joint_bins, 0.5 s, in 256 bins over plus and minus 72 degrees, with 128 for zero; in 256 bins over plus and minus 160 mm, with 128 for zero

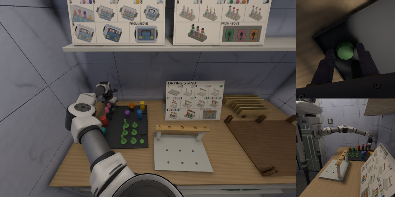R joints -48 96 117 51 68 73 -164, 851 295 25, 1 0 -100, -24 -97 -1, 37. Torso joints 638. Base. Camera 255 -1 639, 76 -1 -65, -1 -100 0

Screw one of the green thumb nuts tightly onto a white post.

128 128 128 127 128 128 128 43 128 128 128 128
